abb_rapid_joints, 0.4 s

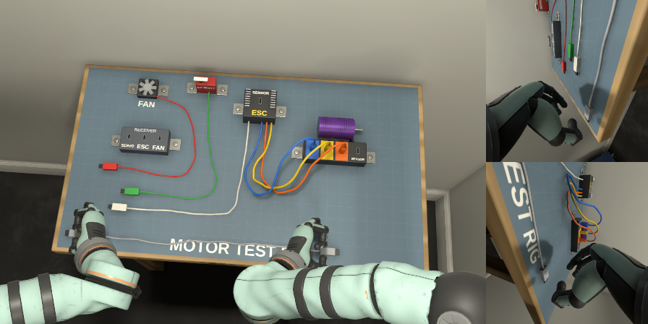R joints 144 39 -114 119 -139 118 -132, 493 -130 43, -2 -71 -71, 100 -3 0, 15, tips 14 20 91, 14 59 92, 5 37 63. L joints 121 84 -102 136 88 -118 98, 512 323 40, 5 70 -71, -100 7 0, 14, tips 14 -21 90, 14 -59 91, 5 -37 62. Torso joints 111. Base. Camera 343 9 979, 31 1 -95, 3 -100 -1
T_ROB_R: MoveAbsJ [144.2,38.6,-114.2,119.4,-138.6,117.9,-131.8], vmax, fine, tool0;
T_ROB_R: g_MoveTo 15.1;
T_ROB_R: Set_thumb [14.0,20.0,90.6];
T_ROB_R: Set_index [14.0,58.8,91.8];
T_ROB_R: Set_middle [5.1,36.5,62.9];
T_ROB_L: MoveAbsJ [121.2,84.1,-101.9,135.6,88.2,-117.8,98.3], vmax, fine, tool0;
T_ROB_L: g_MoveTo 14.5;
T_ROB_L: Set_thumb [14.3,-20.5,90.3];
T_ROB_L: Set_index [14.2,-58.7,91.4];
T_ROB_L: Set_middle [5.0,-36.5,62.3];
Set_torso [110.9];
Set_base [0.0,0.0,0.0];

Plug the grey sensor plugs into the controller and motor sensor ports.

T_ROB_R: MoveAbsJ [143.8,38.7,-114.4,119.8,-139.0,117.5,-131.4], vmax, fine, tool0;
T_ROB_R: Set_thumb [13.7,20.1,90.8];
T_ROB_R: Set_index [14.5,58.9,91.5];
T_ROB_R: Set_middle [5.1,36.4,62.7];
T_ROB_L: MoveAbsJ [121.1,84.1,-102.0,135.6,88.3,-118.0,98.7], vmax, fine, tool0;
T_ROB_L: g_MoveTo 14.6;
T_ROB_L: Set_thumb [14.4,-20.4,90.3];
T_ROB_L: Set_index [14.3,-59.2,91.4];
T_ROB_L: Set_middle [5.0,-35.9,62.5];
Set_base [0.1,0.0,0.0];
